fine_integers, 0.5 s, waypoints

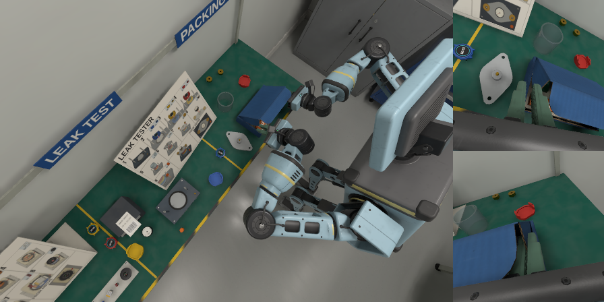R 590 -82 101, 90 2 -43, 0 -100 -4, 1. L 543 149 153, 70 -5 -71, 12 -98 18, 10. Base. Camera 489 521 1003, 12 -23 -97, -77 -64 6
59035,-8242,10090,-26288,402,-16528,101,54279,14908,15272,27846,2675,11369,1004,0,0,0

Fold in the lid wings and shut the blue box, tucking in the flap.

59093,-8245,10053,-26319,414,-16513,0,59438,10935,18389,28042,4032,6189,1004,-1,-8,0
